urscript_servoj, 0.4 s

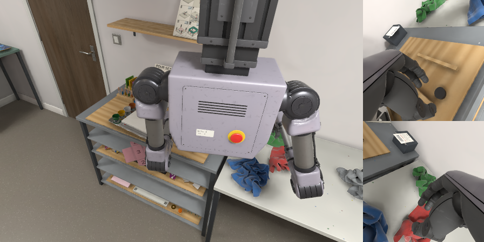R joints -13 21 132 15 -84 15, 380 -328 253, -8 1 -100, 100 -1 -8, 31, tips 15 24 124, 22 69 125, 5 70 125, -11 40 66, -27 38 59. L joints -4 -1 100 26 -70 -49, 420 186 92, 0 0 -100, -70 71 0, 40, tips 15 -19 124, 23 -74 125, 5 -74 125, -11 -40 66, -27 -38 60. Torso joints 737. Base. Camera -582 37 1019, 78 11 -61, 15 -99 2
servoj([-0.2345, 0.3748, 2.2972, 0.2606, -1.4685, 0.2556]) # right
rq_move(172) # right
set_thumb([0.015, 0.024, 0.124]) # right
set_index([0.022, 0.069, 0.125]) # right
set_middle([0.005, 0.070, 0.125]) # right
set_ring([-0.011, 0.040, 0.066]) # right
set_little([-0.027, 0.038, 0.059]) # right
servoj([-0.0767, -0.0248, 1.7481, 0.4488, -1.2243, -0.8581]) # left
rq_move(149) # left
set_thumb([0.015, -0.019, 0.124]) # left
set_index([0.023, -0.074, 0.125]) # left
set_middle([0.005, -0.074, 0.125]) # left
set_ring([-0.011, -0.040, 0.066]) # left
set_little([-0.027, -0.038, 0.060]) # left
set_torso([0.737])
set_base([0.000, 0.000, 0.0000])

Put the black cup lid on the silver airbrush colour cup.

servoj([-0.2343, 0.3738, 2.2974, 0.2582, -1.4714, 0.2537]) # right
rq_move(171) # right
set_thumb([0.015, 0.023, 0.125]) # right
set_index([0.022, 0.070, 0.125]) # right
set_middle([0.005, 0.071, 0.125]) # right
set_little([-0.028, 0.038, 0.059]) # right
servoj([-0.0790, -0.0242, 1.7495, 0.4518, -1.2222, -0.8585]) # left
set_little([-0.027, -0.038, 0.059]) # left
set_base([0.001, 0.001, -0.0651])
